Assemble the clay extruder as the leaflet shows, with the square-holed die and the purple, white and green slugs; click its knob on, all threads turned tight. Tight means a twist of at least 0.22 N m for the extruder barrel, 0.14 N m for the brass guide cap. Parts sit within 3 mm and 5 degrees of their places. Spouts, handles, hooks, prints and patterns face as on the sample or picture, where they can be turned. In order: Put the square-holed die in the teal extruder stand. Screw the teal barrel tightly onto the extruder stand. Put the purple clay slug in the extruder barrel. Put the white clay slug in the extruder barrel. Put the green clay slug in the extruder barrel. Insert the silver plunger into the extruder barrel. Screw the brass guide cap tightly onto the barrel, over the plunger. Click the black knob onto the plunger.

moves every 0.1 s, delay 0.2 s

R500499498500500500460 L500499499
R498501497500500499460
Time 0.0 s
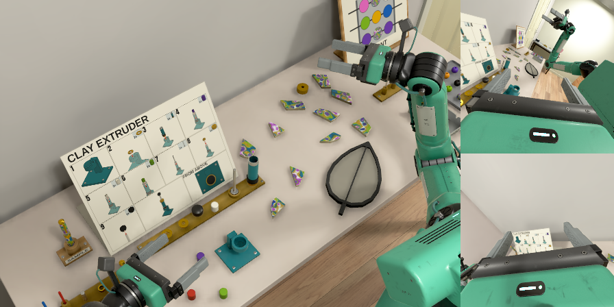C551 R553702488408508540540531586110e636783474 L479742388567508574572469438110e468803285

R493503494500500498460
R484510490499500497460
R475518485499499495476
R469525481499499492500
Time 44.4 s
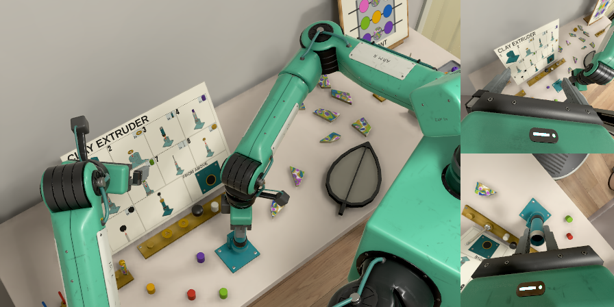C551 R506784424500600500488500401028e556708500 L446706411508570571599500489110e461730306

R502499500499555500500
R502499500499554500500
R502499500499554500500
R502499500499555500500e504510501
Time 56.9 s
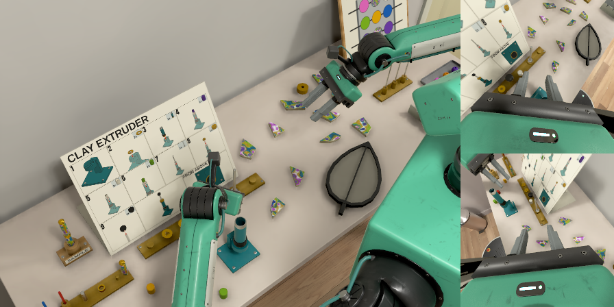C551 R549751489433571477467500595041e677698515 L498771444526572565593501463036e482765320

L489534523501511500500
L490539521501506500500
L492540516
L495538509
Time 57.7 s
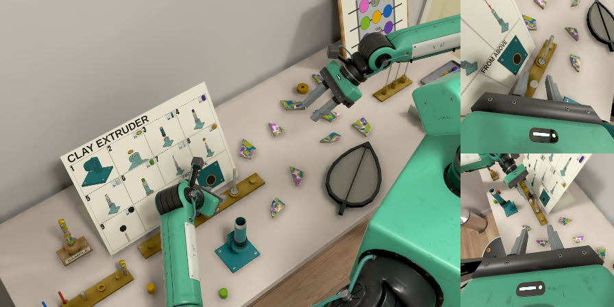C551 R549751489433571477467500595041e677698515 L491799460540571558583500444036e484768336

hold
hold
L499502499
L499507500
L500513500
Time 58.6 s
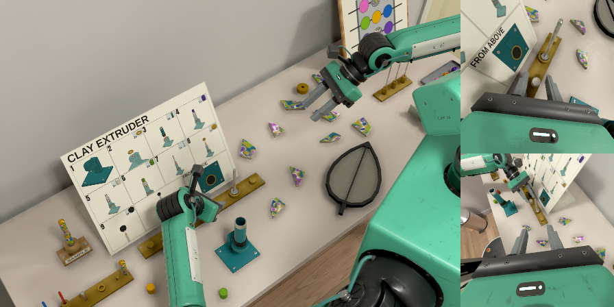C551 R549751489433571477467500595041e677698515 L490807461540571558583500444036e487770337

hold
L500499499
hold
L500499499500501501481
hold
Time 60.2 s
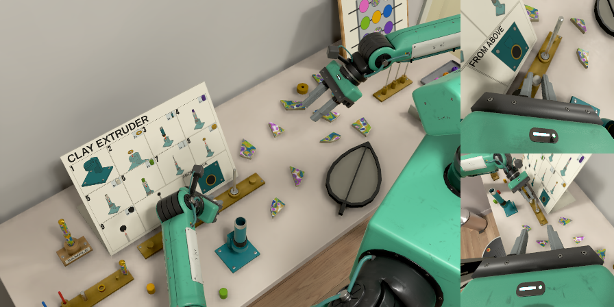C551 R549751489433571477467500595041e677698515 L490805461539571558582501443019e487770337

L510451479500494500500
L511452474500491500500e494495477
L512453472500489500500
L514456469500487500500
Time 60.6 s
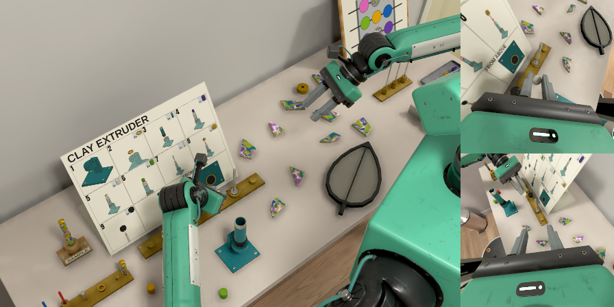C551 R549751489433571477467500595041e677698515 L493786454536571560585501447019e482766330

L515460467500487500500
L515468466500489499500
L514478469500490499500
L510492478500493500500
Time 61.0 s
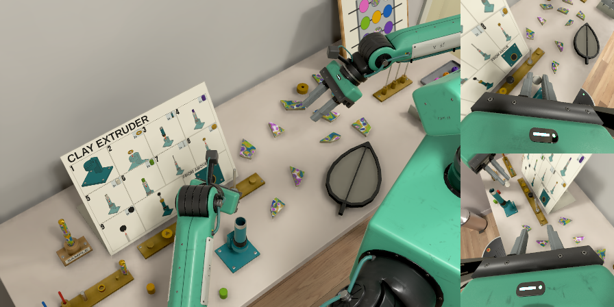C551 R549751489433571477467500595041e677698515 L499767441524571566593501464019e480764319

L507503487500496500500
L503504494
L501501497
hold
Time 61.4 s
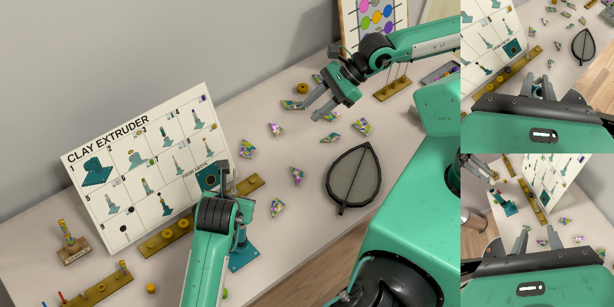C551 R550751488433571477467500595041e677699515 L504763431517571568597501475019e482764311

hold
hold
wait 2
L503501493
L506503488
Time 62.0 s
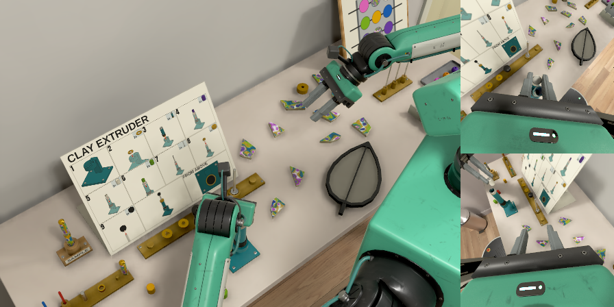C551 R549751489433571477467500595041e677699515 L504763431517571568597500475019e482764310

L507507487
L506512488
L503514492
L501513497
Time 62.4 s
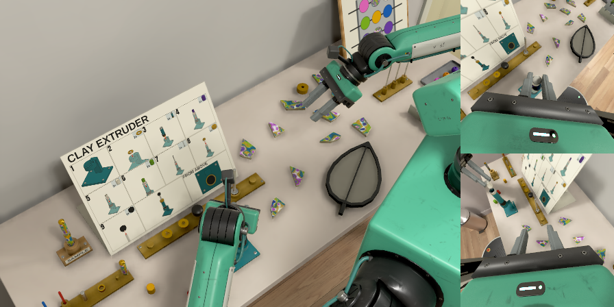C551 R549751488433571477467500595041e677698515 L506766427517571568597500475019e483764306

L500512499500499500500
L500510499
L501505499
hold
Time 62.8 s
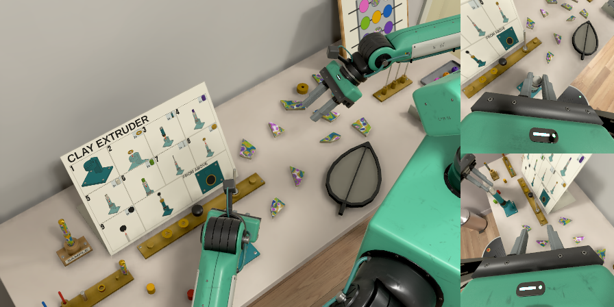C551 R549751489433571477467500595041e677699515 L507772426517571568597500476019e486766302

hold
hold
L500499498500500500513
hold
hold
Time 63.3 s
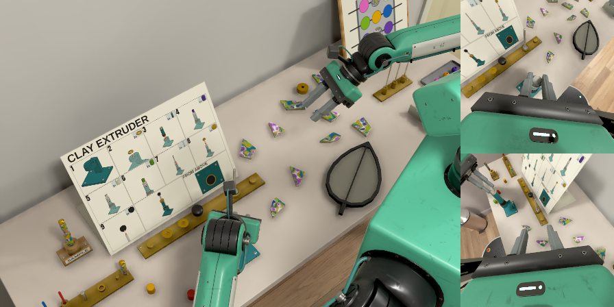C551 R549751489433571477467500595041e677699515 L507773426517571568597500476019e487766302

hold
hold
hold
hold
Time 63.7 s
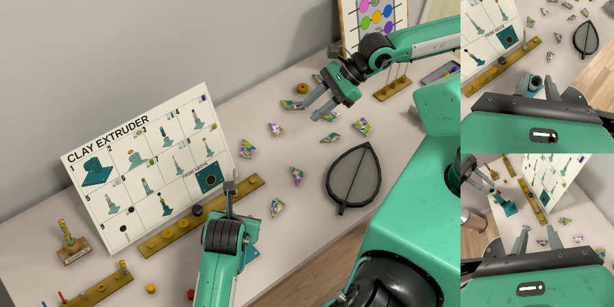C551 R549751489433571477467500595041e677699515 L507772426517571568597500476032e487766302

hold
L500496498
L499493496500500500504
L495498487500498500500
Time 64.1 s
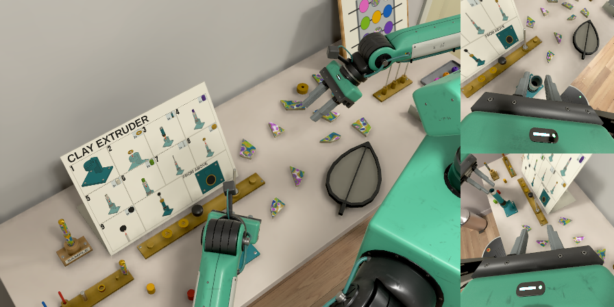C551 R549751489433571477467500595041e677699515 L507772426517571568597500476032e487766302

L491508476499496500500
L488519466499494501500
L486528461498492501500
L486537462498492500500
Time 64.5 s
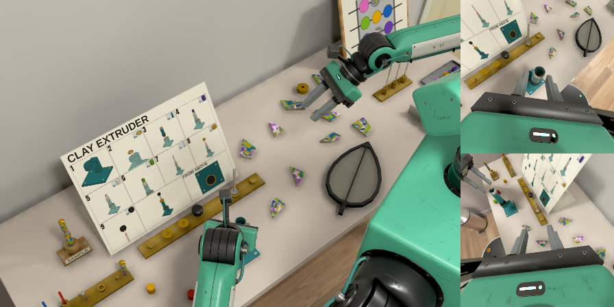C551 R549751489433571477467500595041e677699515 L504774419514572568598500480036e487764295

L487541466498492500500
L490543472498492501500
L492541479498493501500
L496531487498495500500
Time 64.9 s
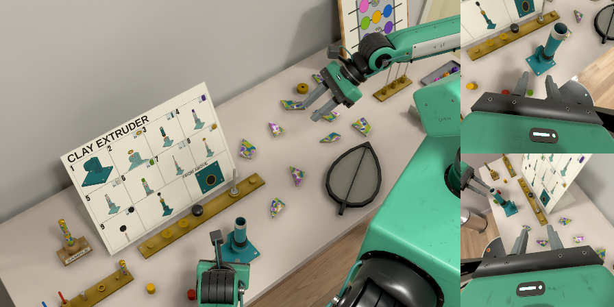C551 R549751488433571477467500595041e677699515 L498790404506574567600500492036e495758275

L498519494499497500500
L500509498
L501502499500499500500
hold
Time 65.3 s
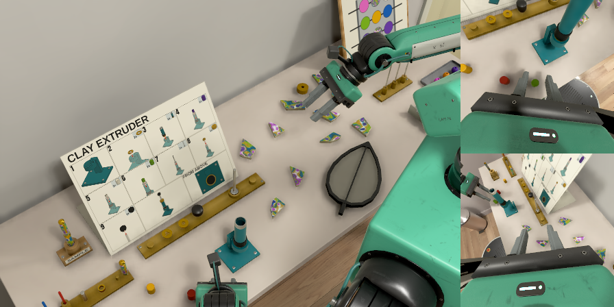C551 R549751488433571477467500595041e677699515 L496802399501575566600500498036e501758270

hold
L500502499
L500507499
L501514499
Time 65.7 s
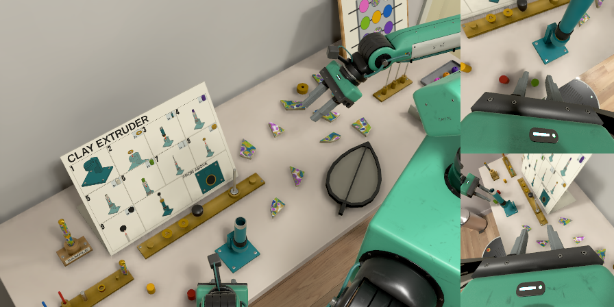C551 R549751488433571477467500595041e677699515 L496803399501575566600500499036e501759270

L501517499
L501514499
L500510499499500501500
hold
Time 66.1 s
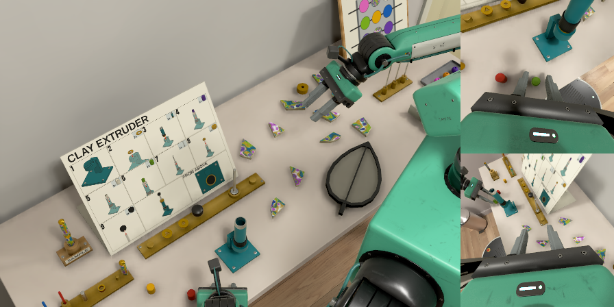C551 R549751488433571477467500595041e677699515 L496809399501575566600500499036e503760270

L501501499500500500500
hold
hold
L500499499500500500481
hold
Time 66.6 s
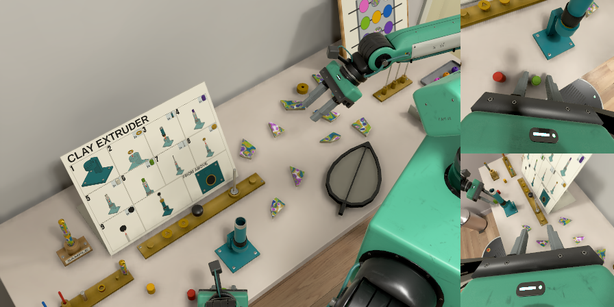C551 R549751488433571477467500595041e677699515 L496811399500575566600500499036e504761270

hold
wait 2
L500500500500500500497
hold
L501500499
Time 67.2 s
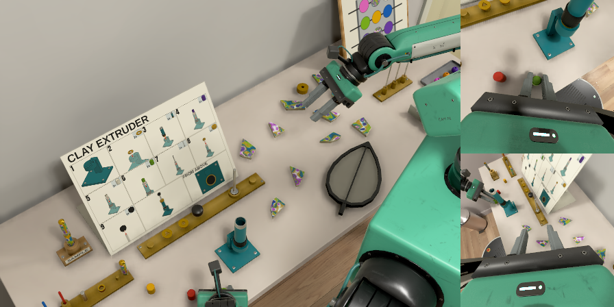C551 R549751488433571477467500595041e677699515 L496811399501576566600500499019e504761270

hold
L501499499
L500494499
L500487500
L501477502
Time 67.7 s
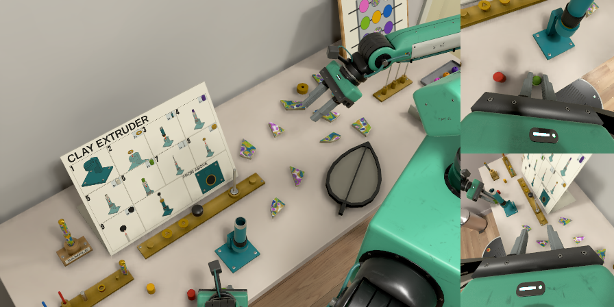C551 R549751488433571477467500595041e677699515 L496811399501576565600500499019e504761270

L502467504
L503459507
L505455511
L506454516
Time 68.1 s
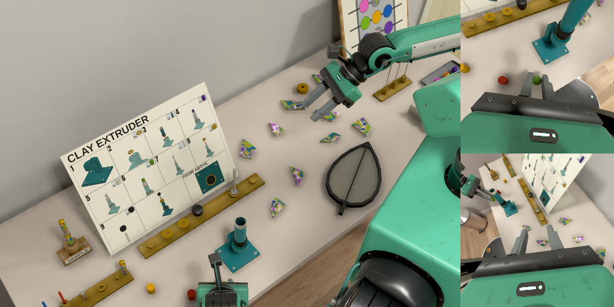C551 R549751488433571477467500595041e677699515 L496801400500576565600500499019e501760271

L507454518
L508456520
L509458522
L509463522
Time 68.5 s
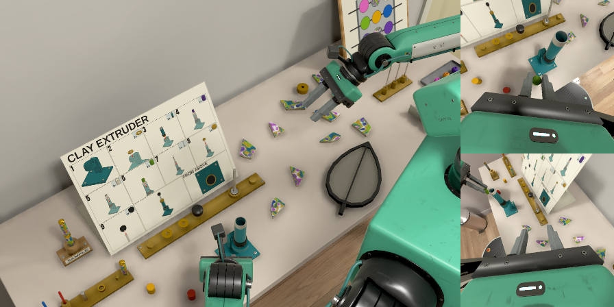C551 R549751488433571477467500595041e677699515 L499782406500576565600500499019e495762280

L509470520
L507481515
L504490510
L502496504
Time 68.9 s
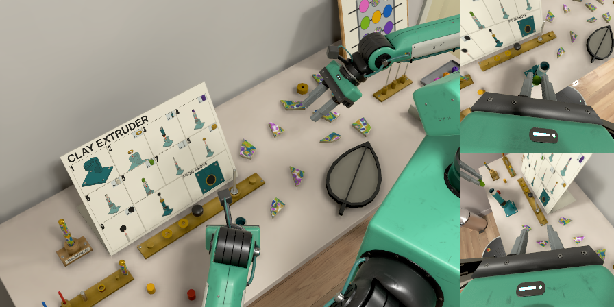C551 R549751489433571477467500595041e677699515 L502766416500576565600500499019e489766298

L501498500
hold
hold
hold
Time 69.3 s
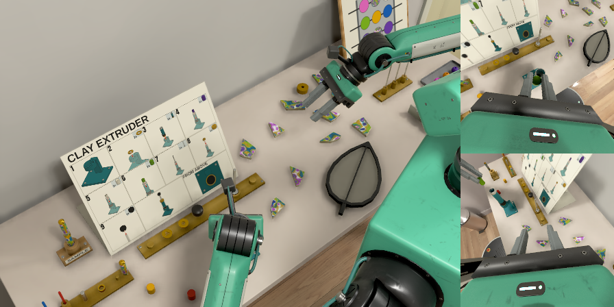C551 R549751489433571477467500595041e677699515 L503764419500576565600500499019e487767303

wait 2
L502500503
L504501508
L507503514
L508505517501500500500
L505508512
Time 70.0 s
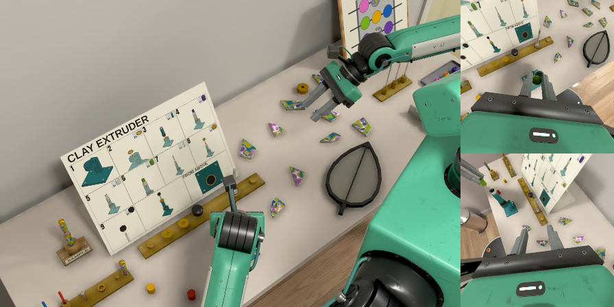C551 R549751488433571477467500595041e677699515 L504764421500576565600500499019e488768305

L503511504
L501511499
L500511498
L500510498
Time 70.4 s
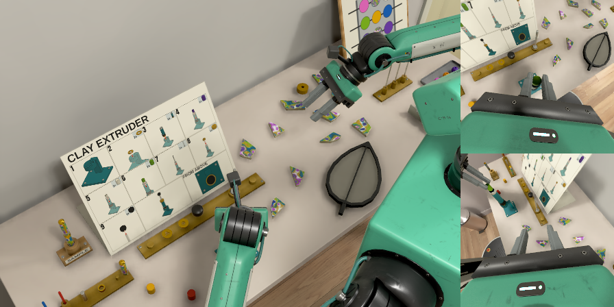C551 R549751489433571477467500595041e677699515 L506768426500575566600500499019e490771310

L500508498
L500504499
L501501499
hold
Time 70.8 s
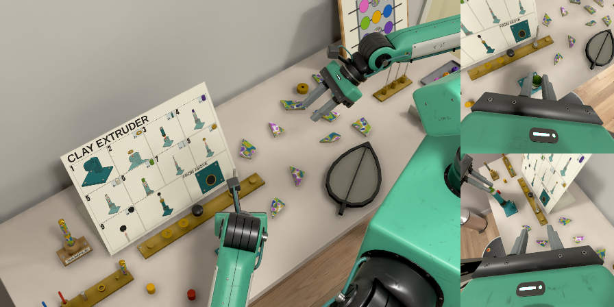C551 R549751489433571477467500595041e677699515 L506772426500575566600500499019e491772307

hold
L500499499500500500513
hold
hold
hold
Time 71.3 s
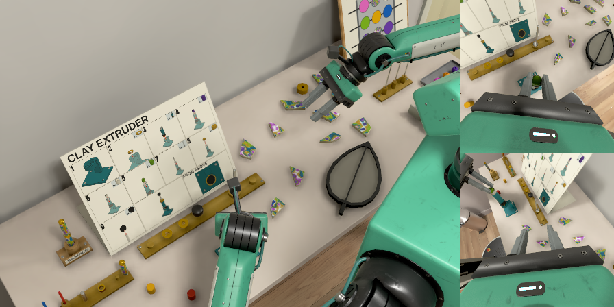C551 R549751489433571477467500595041e677699515 L506773426500575566600500499030e492772307

hold
hold
hold
L500494499500501500500
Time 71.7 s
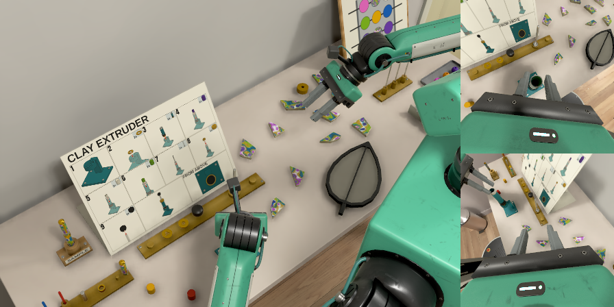C551 R549751489433571477467500595041e677699515 L506773426500575566600500499032e492772307

L500488502501502500496
L500485512501503500500
L499486525501505500500
L499492538502508499500
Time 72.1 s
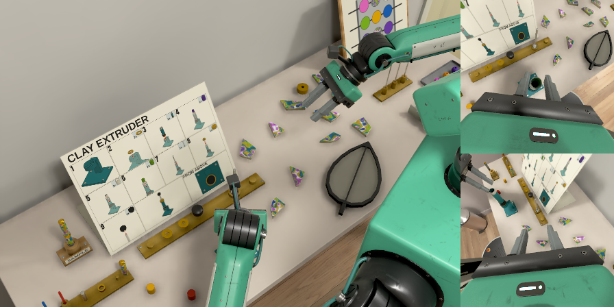C551 R549751489433571477467500595041e677699515 L506770427501575566600500498031e490771309

L498497546502509499500
L498502548502510500500
L498506548503510500500
L498510547503510499500
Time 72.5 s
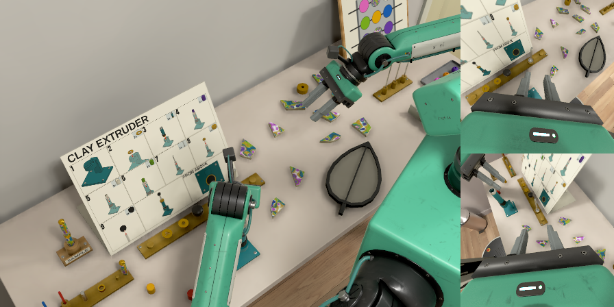C551 R549751489433571477467500595041e677699515 L505767442509574567599500487028e487771324

L498513545502509499500
L498516540502508500500
L499518533502507500500
L500515521502505500500
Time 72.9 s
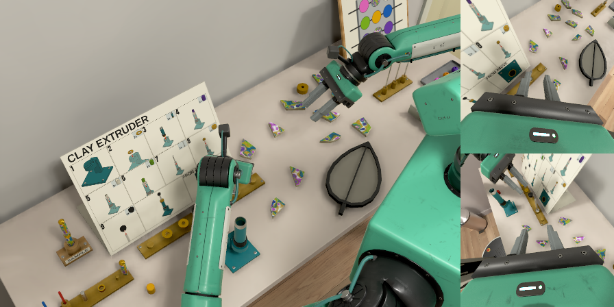C551 R549751489433571477467500595041e677699515 L504772466520572567596500471028e486769341

L500511510501503500500
L500506502501502500500
hold
hold
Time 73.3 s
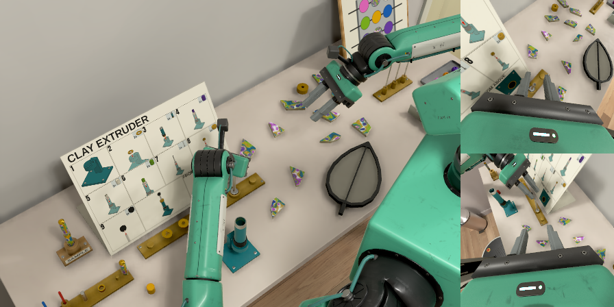C551 R549751489433571477467500595041e677699515 L504778475525571566593500464028e487768349

hold
L500506499
L499514500500499500500
L500523500
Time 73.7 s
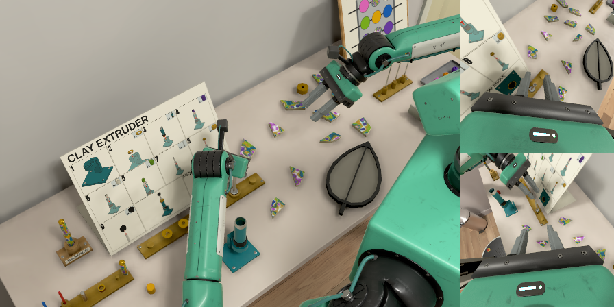C551 R549751489433571477467500595041e677699515 L504779475526570566593500464028e488768349

L500529499
L500526498
L500518498
L500508499500500500500
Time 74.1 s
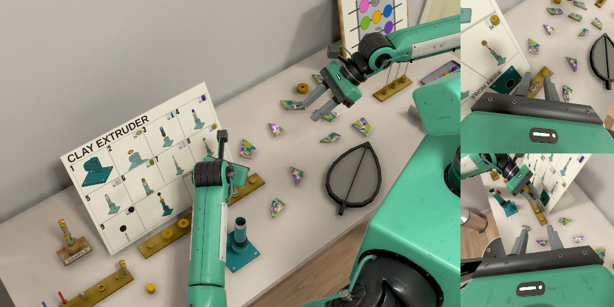C551 R549751489433571477467500595041e677699515 L504790475525570566594500465028e490771347

hold
hold
hold
L501498498500500500472
hold
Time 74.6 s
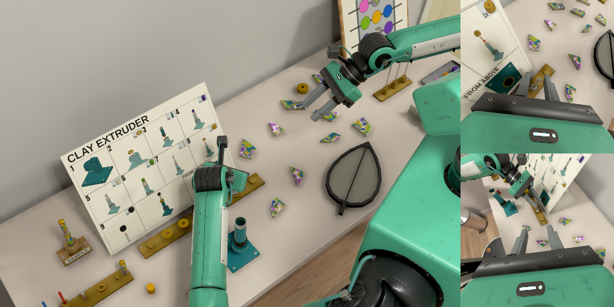C551 R549751489433571477467500595041e677699515 L503793475525570566594500465028e491772347

hold
hold
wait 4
L500493499
L500485498
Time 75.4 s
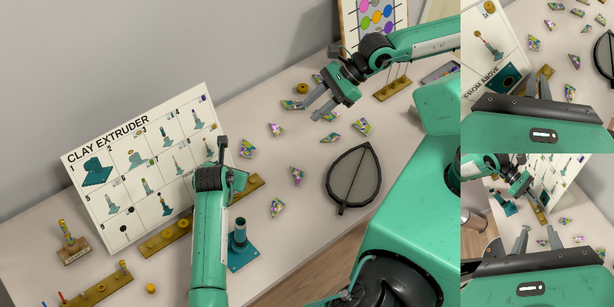C551 R549751489433571477467500595041e677699515 L504793475525571566594500465007e491772347

L501474494
L503465489e493494499
L507459479
L509458470
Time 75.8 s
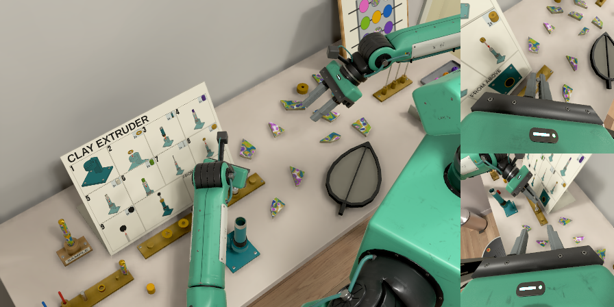C551 R549751489433571477467500595041e677699515 L504787474525571566594500465007e490771347

L510459464
L511460462
L512462461499500500500
L513464460
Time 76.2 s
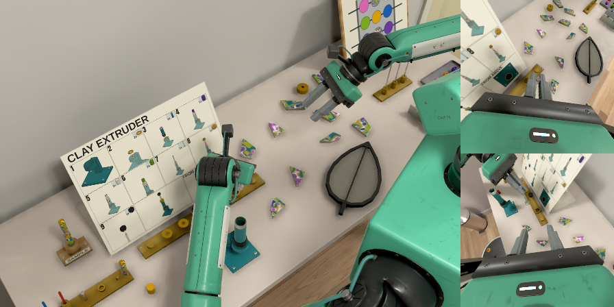C551 R549751489433571477467500595041e677698515 L507770462525571566594500465007e485768341

L513465458
L514468457500501500500
L513475457e495495479
L512483461
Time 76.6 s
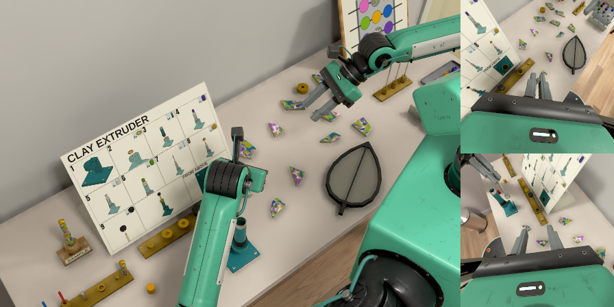C551 R549751489433571477467500595041e677698515 L512756447524571566594500465007e480764332

L509494472
L506502483
L503503492
hold
